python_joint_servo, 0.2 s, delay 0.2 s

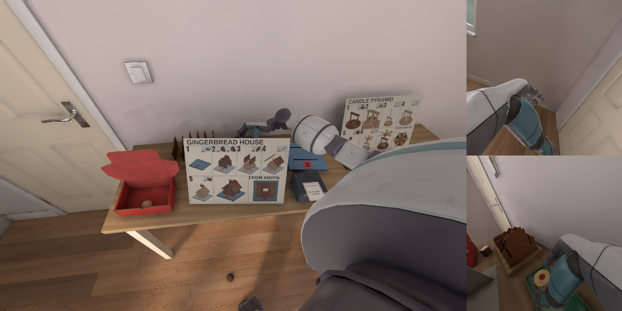R joints 24 55 -13 77 109 -54 -15, 644 -473 844, -6 70 -71, 100 9 0, 38, tips 21 18 153, 21 98 155, 8 54 93. L joints 6 16 22 141 -4 -79 90, 536 462 1076, 81 -12 -57, -14 -99 0, 119, tips 21 14 152, 30 -130 154, 6 -130 154. Torso joints 534. Base. Camera 136 -46 1507, 53 -38 -76, -58 -81 0
right.servo_j([0.420, 0.957, -0.227, 1.345, 1.900, -0.938, -0.255])
right.gripper.move(0.038)
right.move_thumb(0.021, 0.018, 0.153)
right.move_index(0.021, 0.098, 0.155)
right.move_middle(0.008, 0.054, 0.093)
left.servo_j([0.111, 0.273, 0.379, 2.468, -0.071, -1.387, 1.572])
left.gripper.move(0.119)
left.move_thumb(0.021, 0.014, 0.152)
left.move_index(0.030, -0.130, 0.154)
left.move_middle(0.006, -0.130, 0.154)
torso.move(0.534)
base.move(0.000, 0.000, 0.000)

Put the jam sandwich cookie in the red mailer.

right.servo_j([0.466, 0.929, -0.277, 1.314, 1.879, -0.920, -0.259])
right.move_thumb(0.021, 0.017, 0.153)
right.move_index(0.021, 0.099, 0.155)
right.move_middle(0.009, 0.054, 0.093)
left.move_thumb(0.021, 0.013, 0.152)
